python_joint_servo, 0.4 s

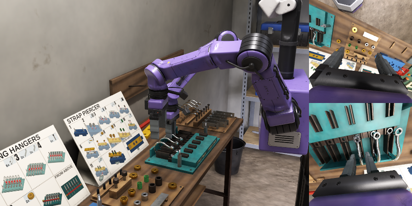R joints 134 -4 21 92 -4 -52 56, 522 -91 78, 0 0 -100, 20 98 0, 30. L joints 163 29 14 103 -10 -82 44, 479 284 261, 0 0 -100, 0 100 0, 94. Torso joints 719. Base. Camera 177 1411 759, 26 -91 -32, -96 -26 -2
right.servo_j([2.332, -0.078, 0.370, 1.597, -0.071, -0.907, 0.981])
right.gripper.move(0.030)
left.servo_j([2.852, 0.500, 0.247, 1.803, -0.174, -1.432, 0.759])
left.gripper.move(0.094)
torso.move(0.719)
base.move(0.000, 0.000, 0.000)

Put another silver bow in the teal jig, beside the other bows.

right.servo_j([2.399, -0.033, 0.368, 1.626, -0.054, -0.962, 0.970])
left.servo_j([2.854, 0.500, 0.247, 1.805, -0.174, -1.432, 0.760])
